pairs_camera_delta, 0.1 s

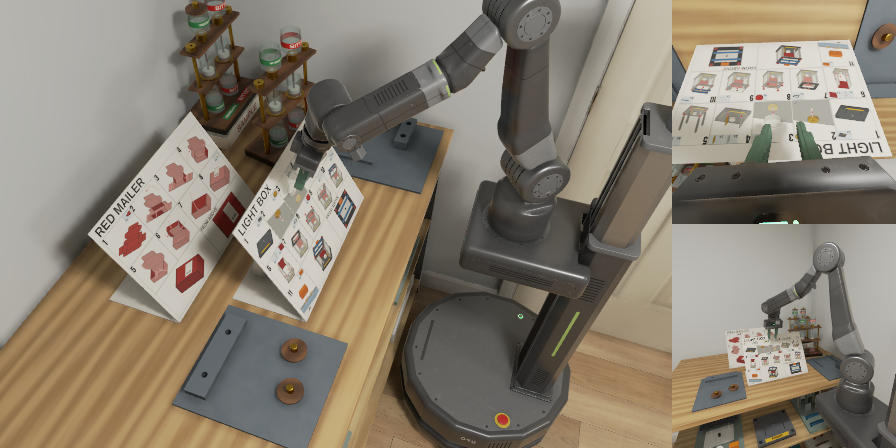R -72 -101 1261, -28 55 78, -29 73 -62, 33. Base. Camera 1165, 0 -65 -76

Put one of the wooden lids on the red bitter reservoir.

position x=+14 y=+56 z=-23 rotation rx=-0.5 ry=+0.1 rz=-0.7 | base forward=+0 left=+0 turn_left=+0.0
